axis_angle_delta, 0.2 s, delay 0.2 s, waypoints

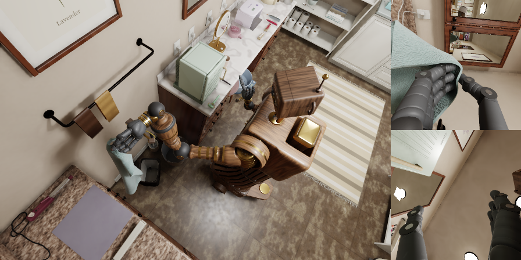R 314 -254 1057, 44 9 90, -75 58 31, 126, tips 0 -75 145, 23 74 147, 0 74 147, -23 74 147. L 542 632 1345, 6 100 0, 0 0 100, 5, tips 0 12 145, 23 -10 146, 0 -11 147, -23 -9 147. Camera 197 712 2105, 16 -40 -90, -82 -56 10

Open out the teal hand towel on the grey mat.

right position: 0.0 0.0 0.0; rotation: -0.93 -0.36 0.04 0.4; thumb: 0.0 0.0 0.0; index: 0.0 0.0 0.0; middle: 0.0 0.0 0.0; ring: 0.0 0.0 0.0
left position: 0.0 0.0 0.0; rotation: 0.94 -0.28 0.22 0.2; gripper: 0.2; thumb: 0.0 -0.1 0.0; index: 0.0 0.1 0.0; middle: 0.0 0.2 -0.1; ring: 0.0 0.1 0.0
